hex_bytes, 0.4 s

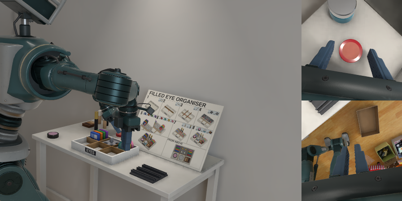R -60 445 1153, 0 100 0, 52 0 -86, 13. L -124 566 1715, 56 82 -8, -14 0 -99, 67. Base. Camera 604, 2 23 97, 100 -7 0

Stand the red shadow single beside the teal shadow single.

800800800800800800E1E77E8028CB80080080062F800800800
